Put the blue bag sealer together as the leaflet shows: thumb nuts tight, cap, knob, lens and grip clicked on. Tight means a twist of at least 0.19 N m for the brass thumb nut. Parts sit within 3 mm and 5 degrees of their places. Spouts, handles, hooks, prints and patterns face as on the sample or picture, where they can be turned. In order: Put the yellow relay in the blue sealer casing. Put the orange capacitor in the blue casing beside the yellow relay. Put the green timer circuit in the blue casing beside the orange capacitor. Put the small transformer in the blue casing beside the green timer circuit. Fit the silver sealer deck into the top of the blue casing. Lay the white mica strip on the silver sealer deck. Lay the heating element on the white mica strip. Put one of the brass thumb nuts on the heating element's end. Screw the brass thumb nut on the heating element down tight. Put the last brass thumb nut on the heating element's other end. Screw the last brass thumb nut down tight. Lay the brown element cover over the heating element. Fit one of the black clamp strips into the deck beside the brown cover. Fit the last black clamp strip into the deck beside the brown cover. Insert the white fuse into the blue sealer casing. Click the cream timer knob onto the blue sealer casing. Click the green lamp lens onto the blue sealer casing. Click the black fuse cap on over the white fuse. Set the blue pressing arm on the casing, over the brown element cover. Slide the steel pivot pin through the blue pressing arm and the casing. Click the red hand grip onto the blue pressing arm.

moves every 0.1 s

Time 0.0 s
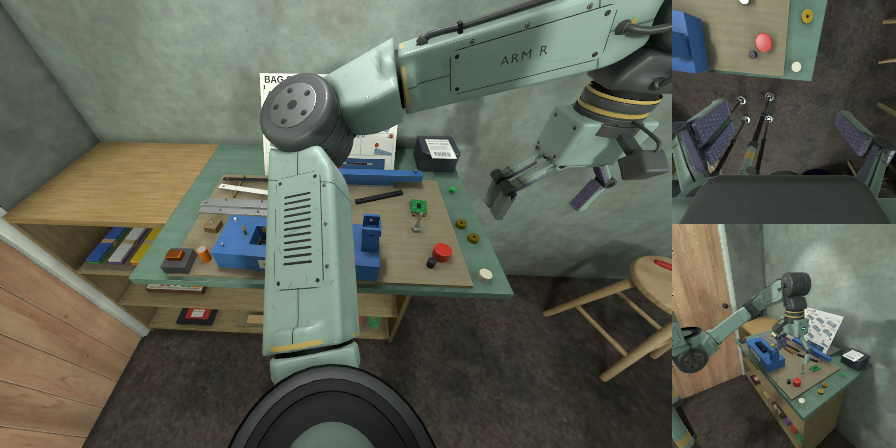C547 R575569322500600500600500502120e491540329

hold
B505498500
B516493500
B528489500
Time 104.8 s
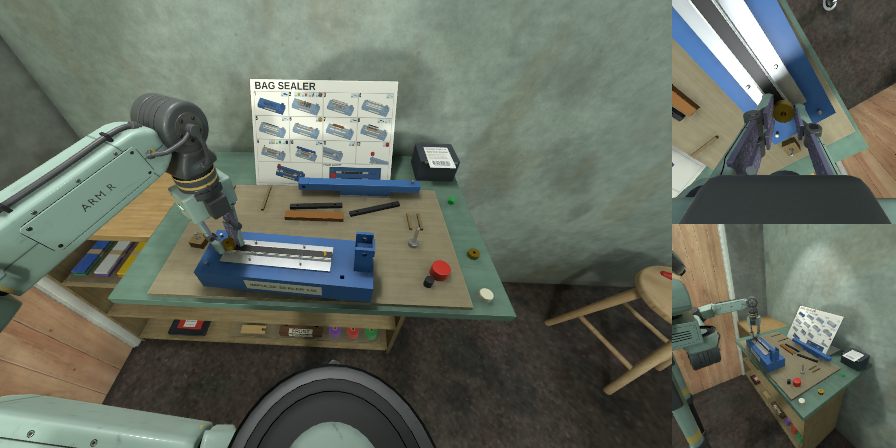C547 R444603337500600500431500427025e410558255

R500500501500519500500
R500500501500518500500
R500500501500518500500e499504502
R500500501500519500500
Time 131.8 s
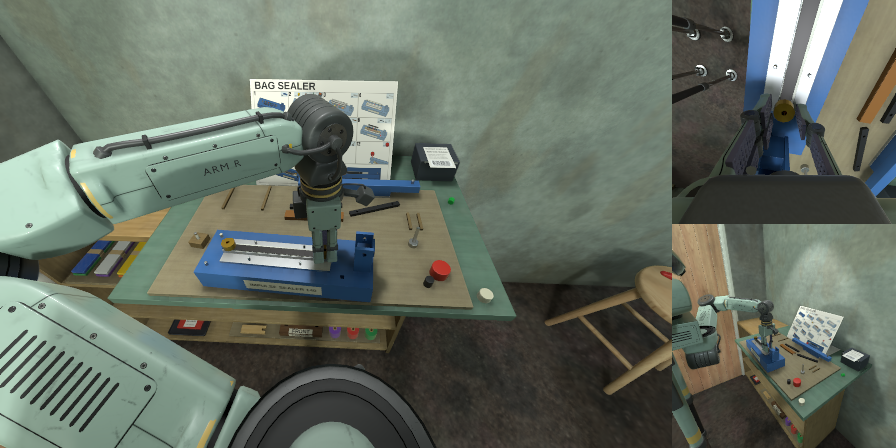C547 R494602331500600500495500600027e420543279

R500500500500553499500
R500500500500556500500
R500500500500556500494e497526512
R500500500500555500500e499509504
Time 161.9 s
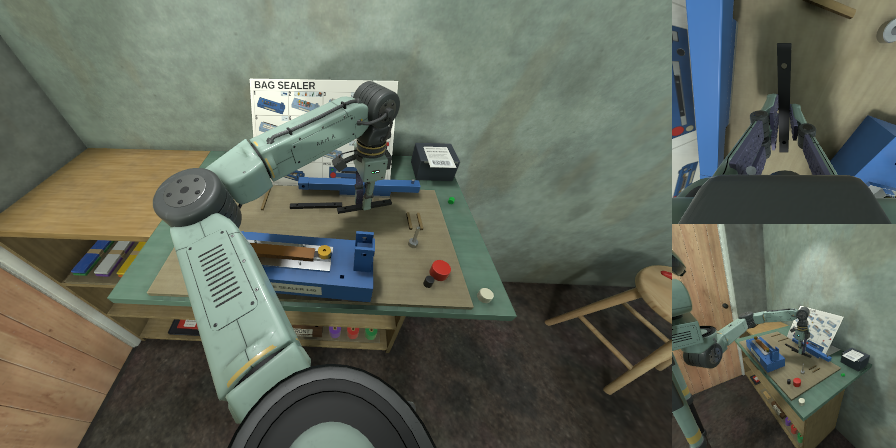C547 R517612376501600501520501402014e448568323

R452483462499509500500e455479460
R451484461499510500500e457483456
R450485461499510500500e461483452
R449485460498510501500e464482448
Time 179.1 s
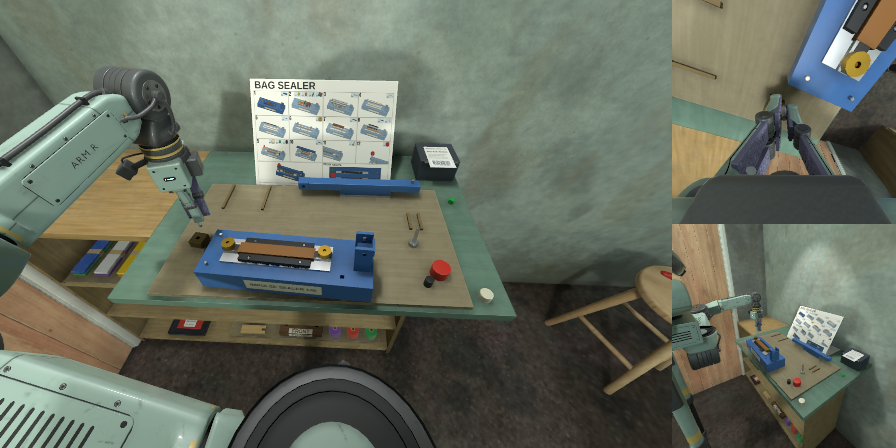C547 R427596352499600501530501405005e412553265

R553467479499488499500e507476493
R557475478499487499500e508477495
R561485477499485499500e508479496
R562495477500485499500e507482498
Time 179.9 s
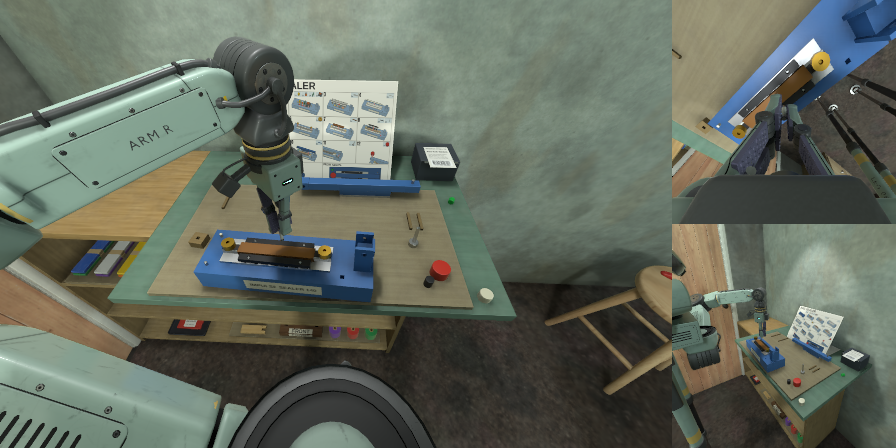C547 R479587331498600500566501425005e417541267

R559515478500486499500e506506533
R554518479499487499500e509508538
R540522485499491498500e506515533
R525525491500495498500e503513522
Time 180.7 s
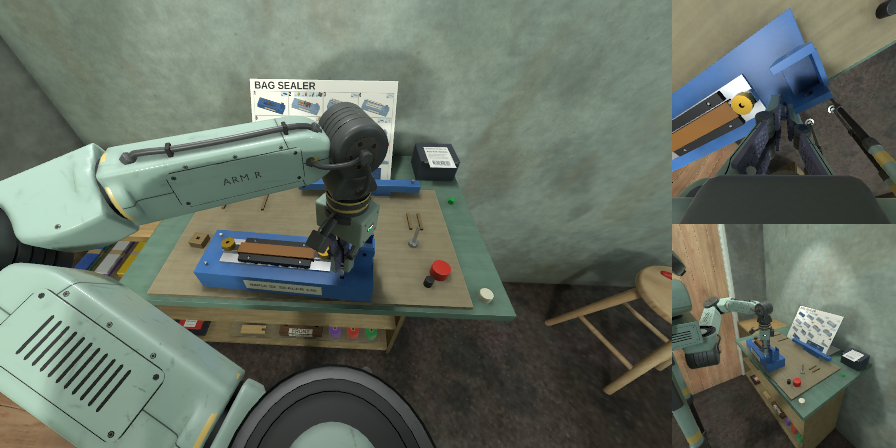C547 R503601321499600500580500440005e421546284

hold
hold
R501500500
R501501500
R500502500
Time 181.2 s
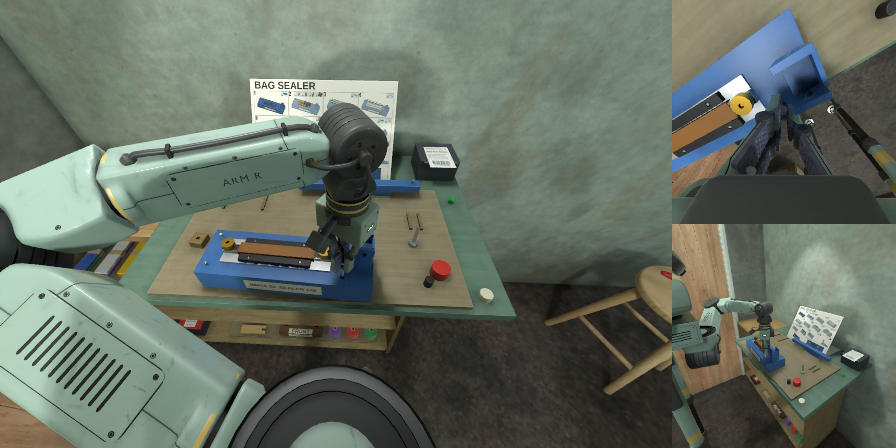C547 R503601321500600500580500440005e421546285

R500503500
R500504500
R500505500
R500505500
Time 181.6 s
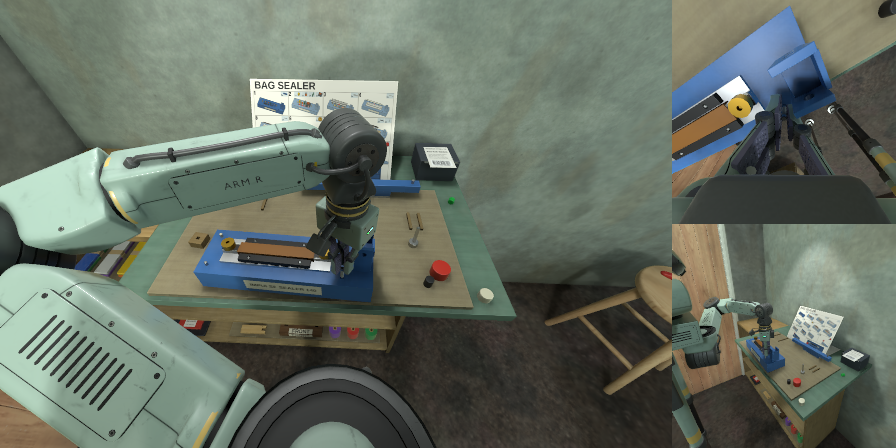C547 R503603321500600500580500440005e421547285

R500504500
R500504500
R500505500
R500505500
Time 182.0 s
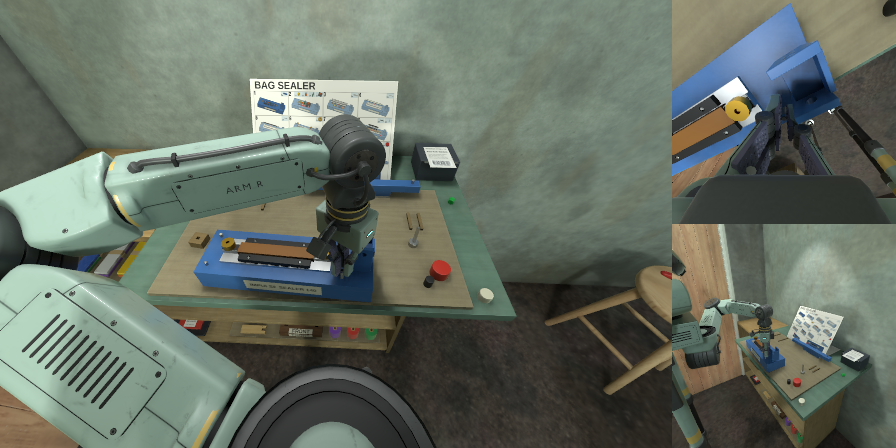C547 R503605321500600500580500440005e421548285

R500505500
R500504500
R500503500
hold
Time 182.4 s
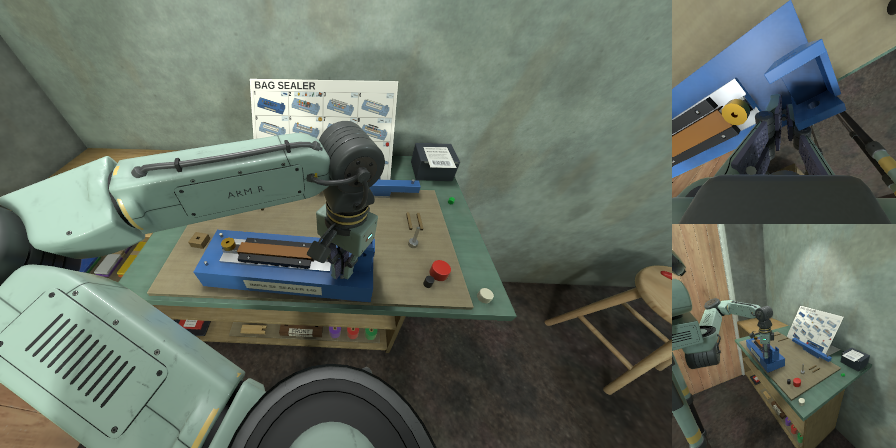C547 R503607321500600500580500440005e421548285

hold
R500500500
hold
hold
R500500500500500500506
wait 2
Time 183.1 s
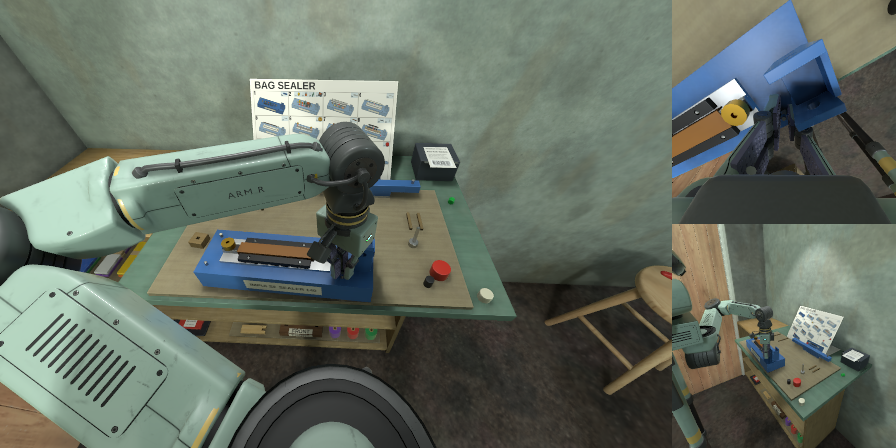C547 R503607321500600500580500440012e421548285

hold
R500494500
R500484500
R503470500500501500529e504487498
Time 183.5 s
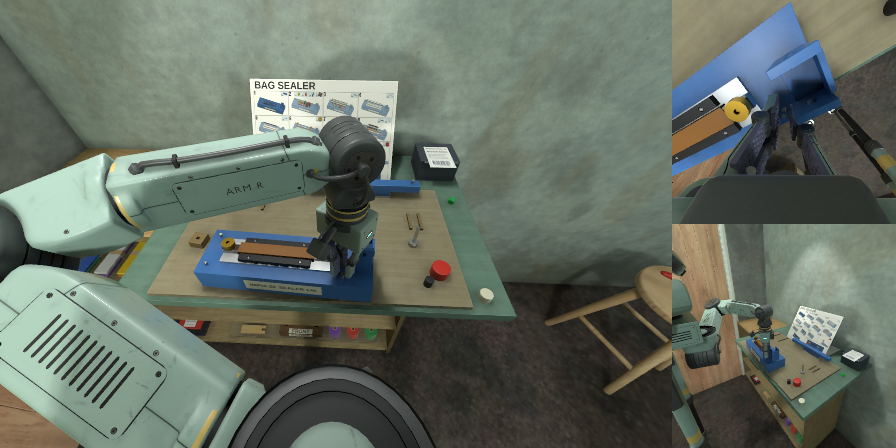C547 R503604321500600500580500440012e421547285

R507458500500504500500e509481501
R517456499500508500500e515480511
R529465499500513500500e521482523
R541480499500519500500e528497543
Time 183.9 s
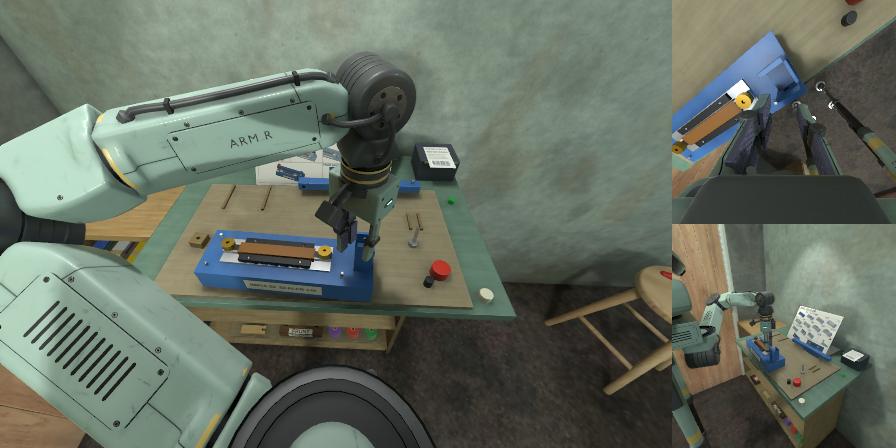C547 R511587321500600500573500431037e427540289

R552496498500524500500e537508557
R557511498499526500500e543507555
R558520498499527500500e547503548
R557527497500526499500
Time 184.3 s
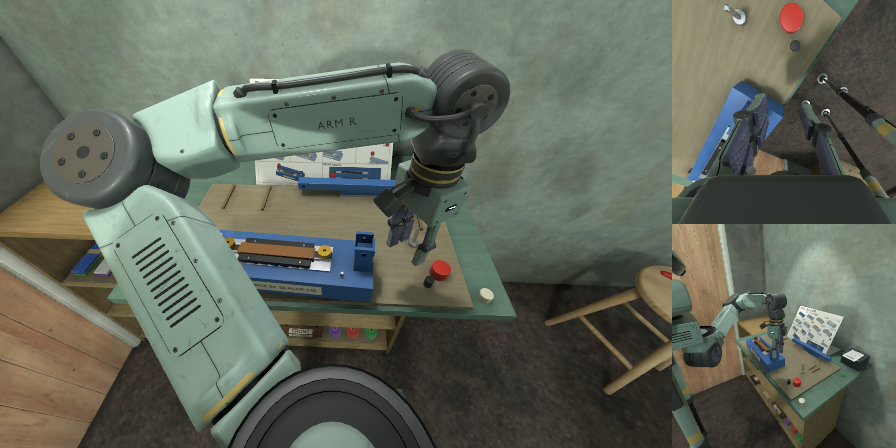C547 R534589320499600499542500409041e446541312

R556530498501526499500
R555531498500526499500
R555531498500525499500e553513530
R553530498501524499500e552513524
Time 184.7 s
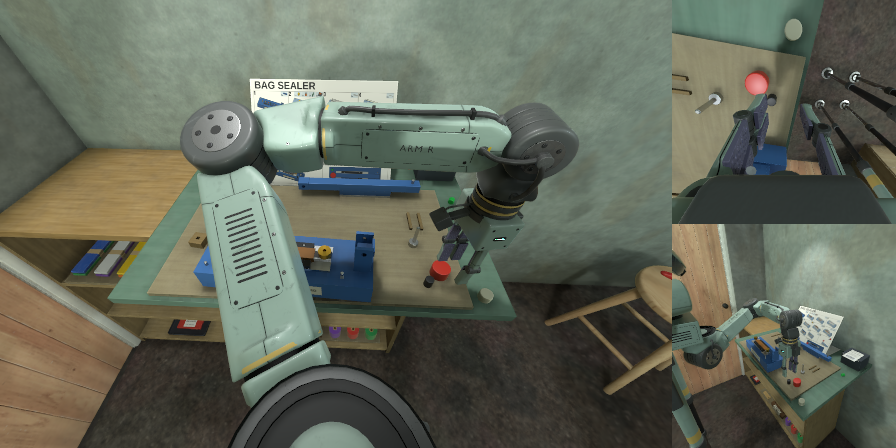C547 R558602318499600499505499400041e469546327

R552529498501524499500e552516521
R544528498500521499500e544518516
R533525499500515499500e531515510
R519520500500509498500e517511505
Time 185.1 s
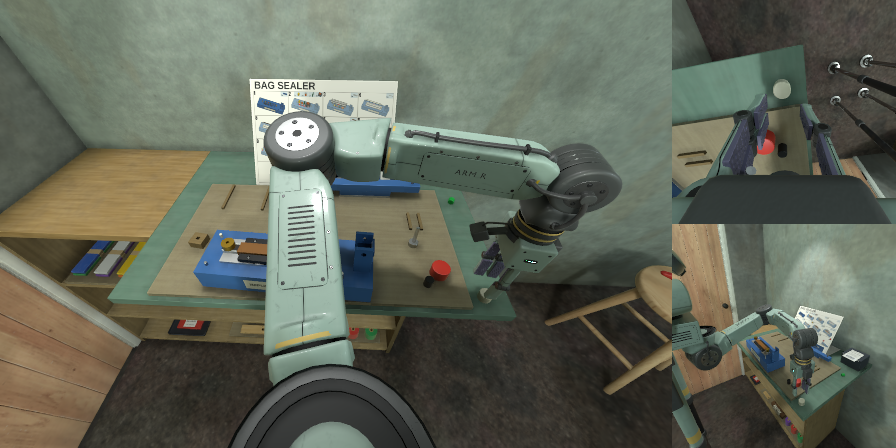C547 R577614317499600499475499403041e489553334

R508514500
R503508500501501499500
R500504500
R500501500500500500500
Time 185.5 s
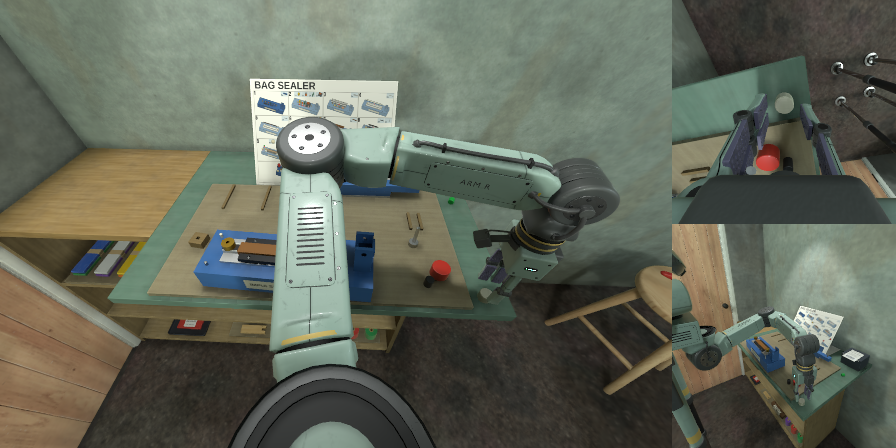C547 R579618317500600500471500404041e491555335

hold
hold
R499505500
R499510500
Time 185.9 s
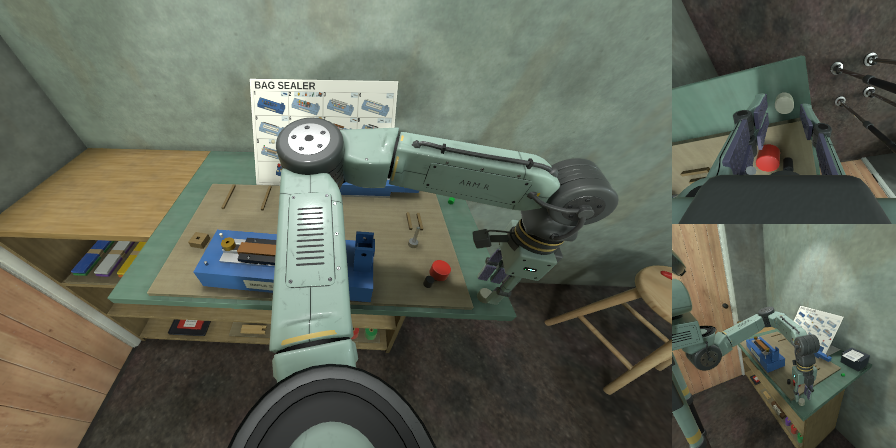C547 R579619317500600500471500404041e491556335

R500512500
R500511500
R500509499
R500506500
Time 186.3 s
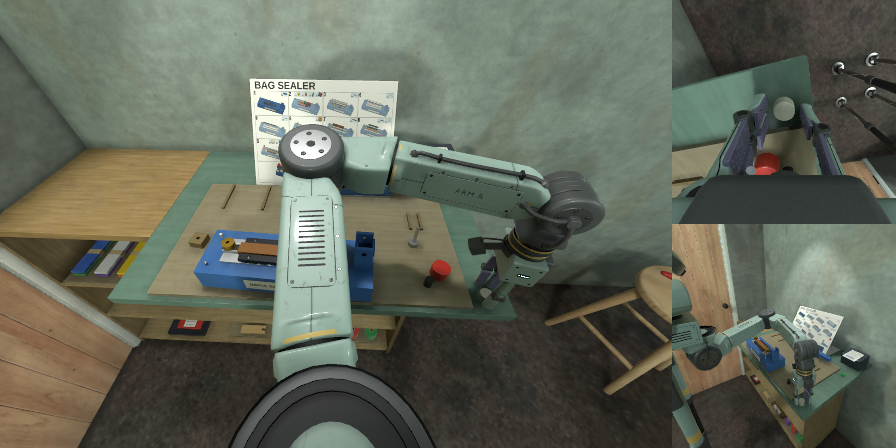C547 R579623317500600500471500404041e491558336

hold
hold
R500500500500500500474
hold
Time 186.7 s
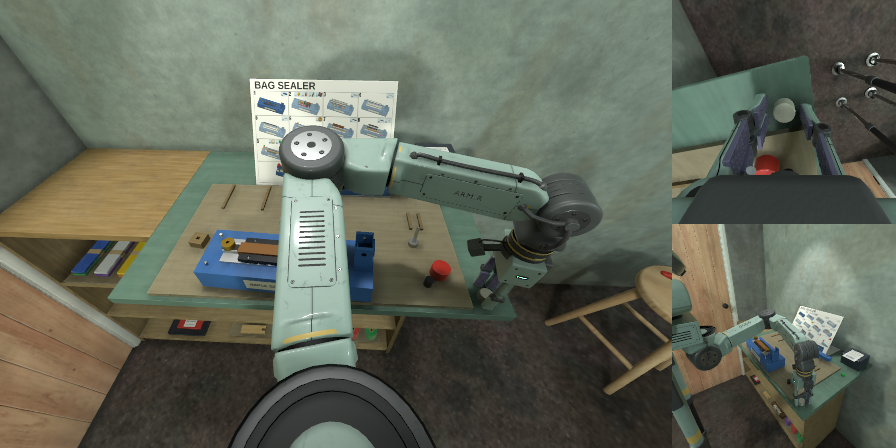C547 R579624317500600500471500404040e491559336

hold
hold
hold
hold
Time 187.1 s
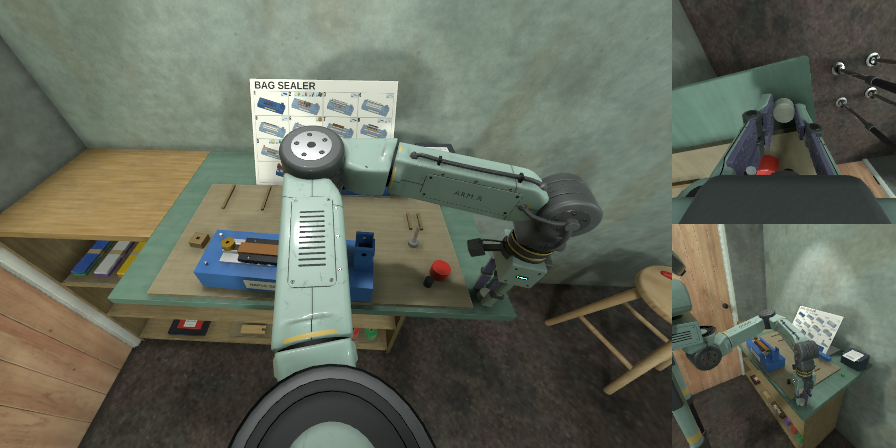C547 R579624317500600500471500404026e491559336

hold
hold
hold
hold
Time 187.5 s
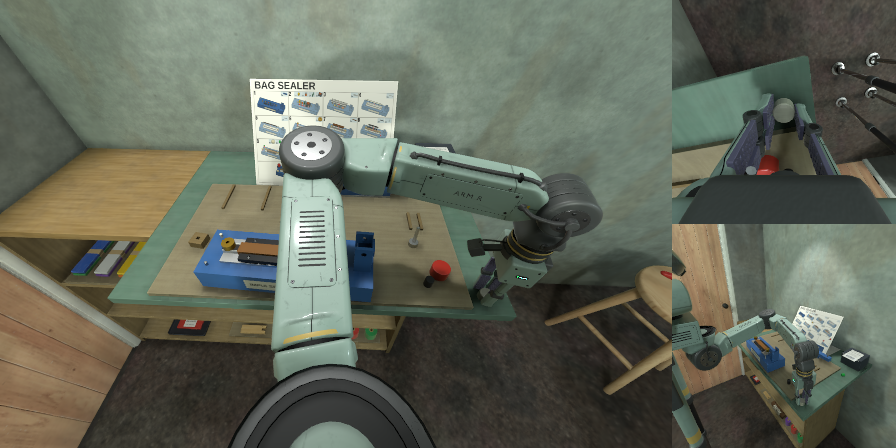C547 R579624317500600500471500404025e491559336

R498491500
R493480500500499500500
R478472501500498500500e476484493
R461468502500496500500e459482488
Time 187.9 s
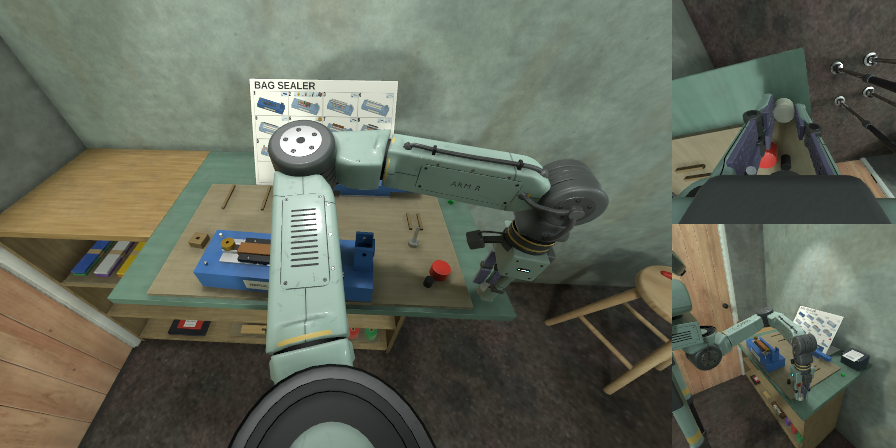C547 R575617317500600500472500404025e486555334

R451467503500495500500e449486484
R446466504499494501500e445489480
R445467503499494501500e446491476
R445468503499495501500e448494473
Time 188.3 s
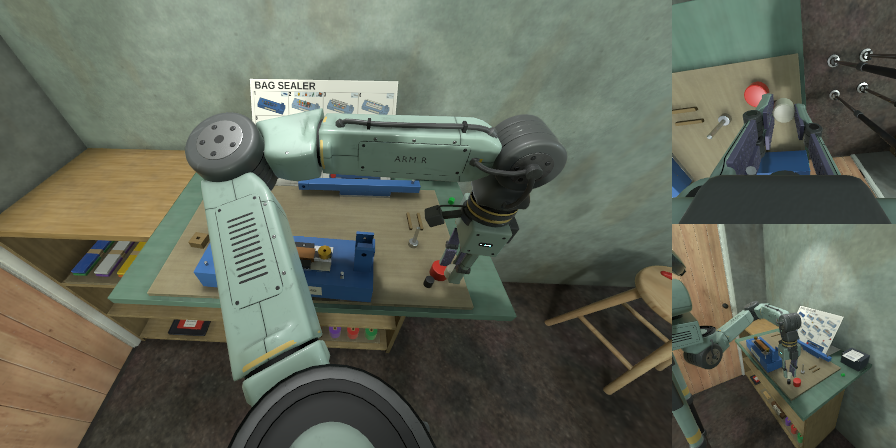C547 R553602319501600500480500402025e462550326

R444467504500495501500e450496469
R444468504500494501500e454500468
R442473504499494501500e455503465
R440479504499494501500e454499456
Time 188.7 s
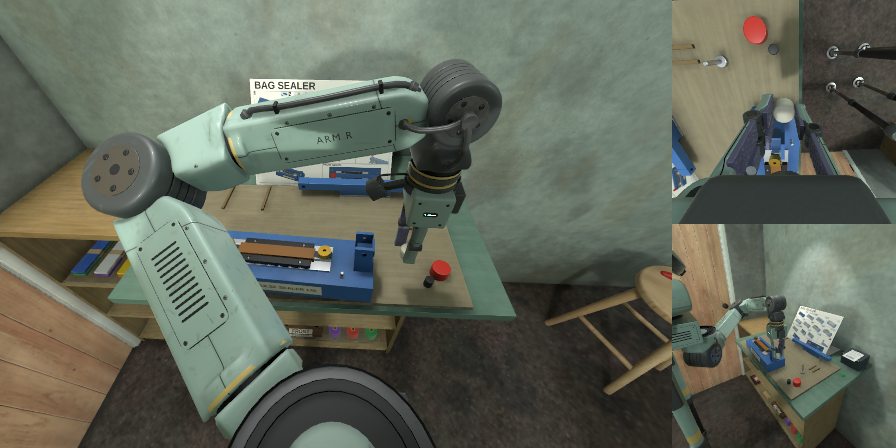C547 R528589321501600500488501401025e440550312

R437487504499493501500e454496446
R436495504500493501500e458495439
R435503504500493501500e462497435
R436508504500494501500e470500437
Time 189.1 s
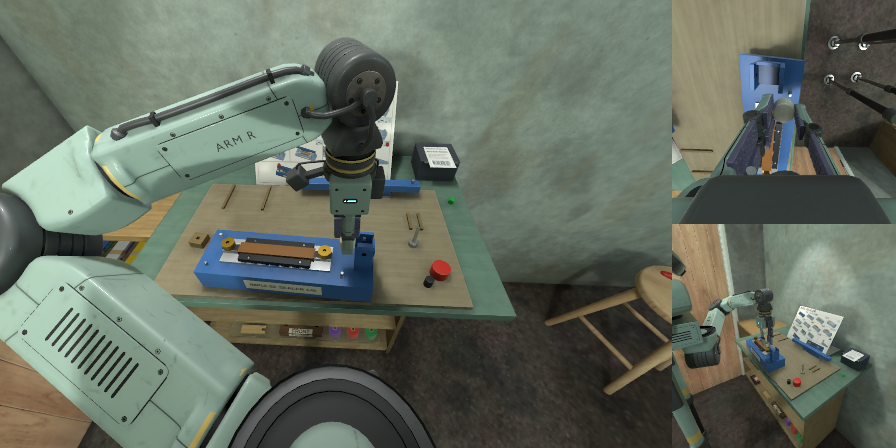C547 R501586323501600500499500400025e421549287

R437509504499494501500e476504442
R436510504500493501500e483504444
R436510505500493501500e488502448
R435509504500494501500e493499450
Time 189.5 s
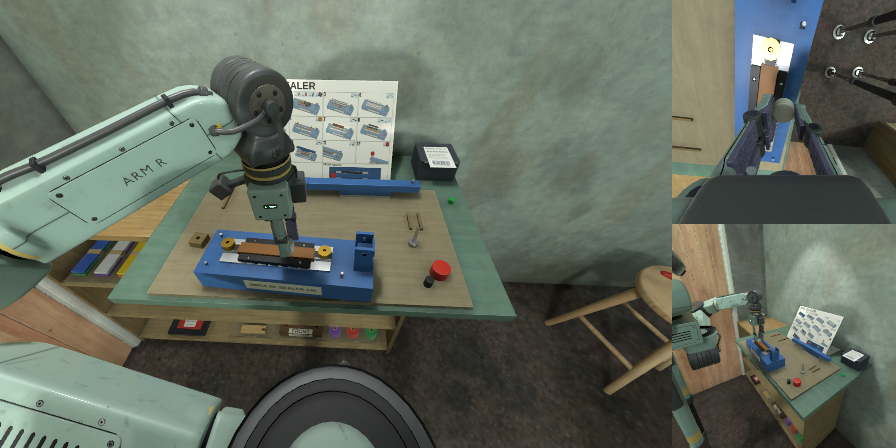C547 R473590325501600500509500400025e412551262

R436509504500494501500e495505460
R436510505500493501500e498502465
R440512505500494501500e501496471
R444514504501494501500e500502478
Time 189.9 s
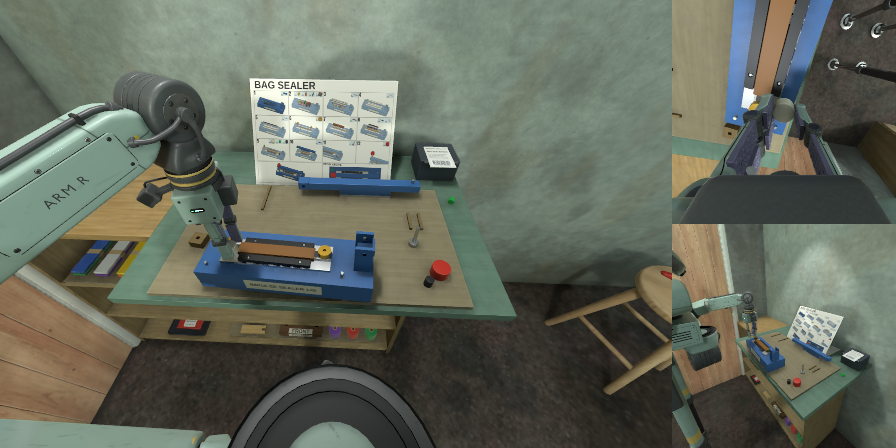C547 R446594328501600499518499402025e411551246

R458517502501495501500e498510488
R474519502e497512494
R488516502500499501500e498508498
R496511501
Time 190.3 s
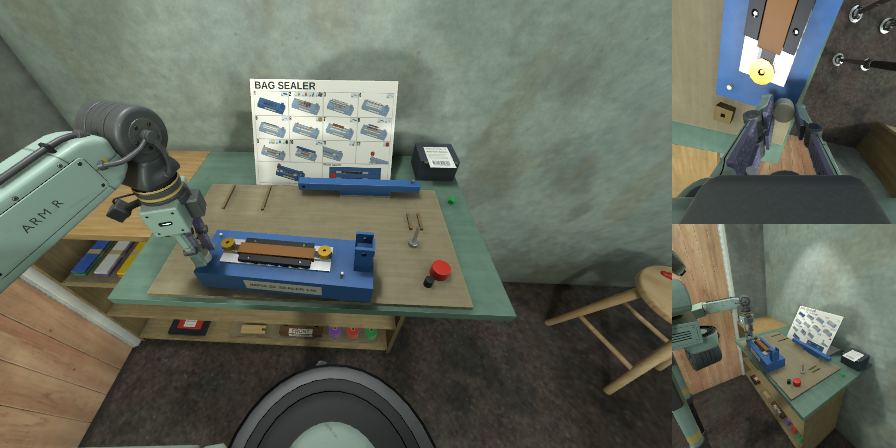C547 R433602329500600500522500403025e410556243

hold
hold
R500500500
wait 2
R500501500
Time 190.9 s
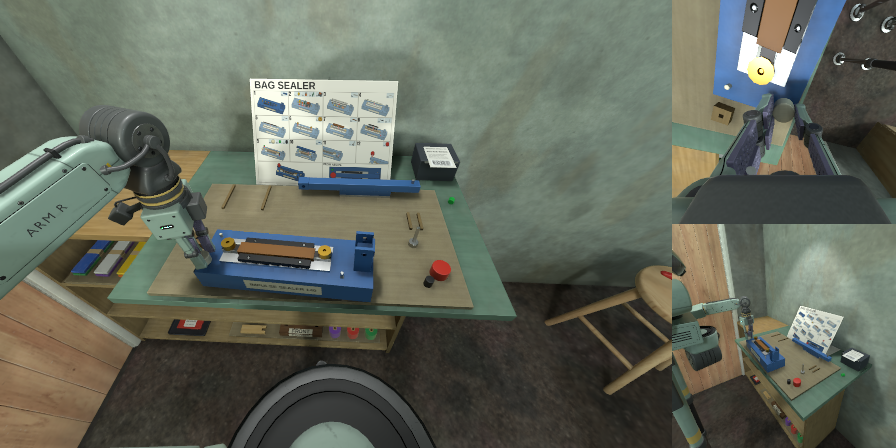C547 R433603329500600500522500403025e410556242

hold
R499503500
R499504500
R500505500
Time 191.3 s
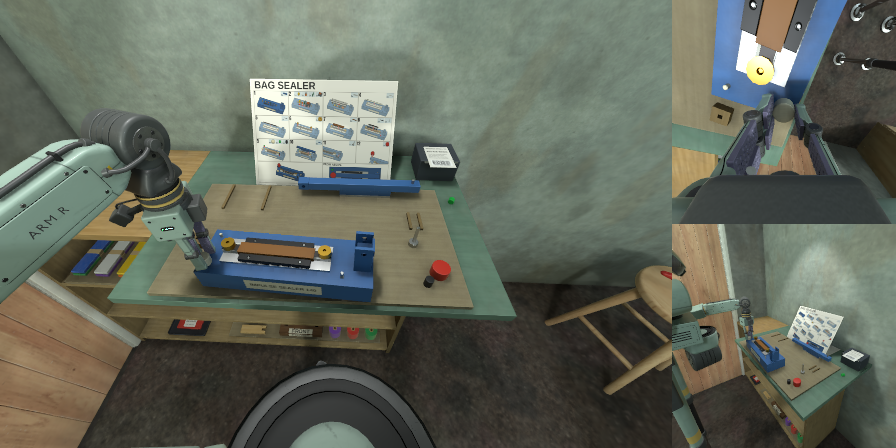C547 R433604328500600500522500403025e410557242

R500505500
R500504500
R500504500
R500505500
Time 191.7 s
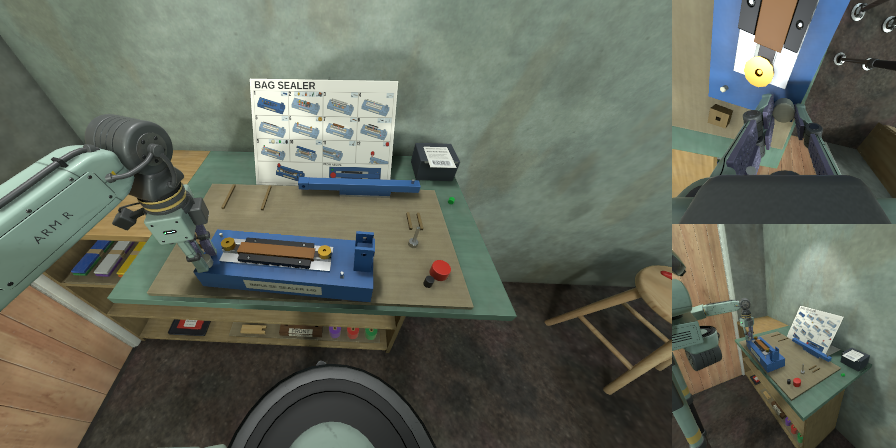C547 R433606329500600500522500403025e410558242

R500505500
R500507500
R500508500
R500510500
R500512500
R500513500
hold
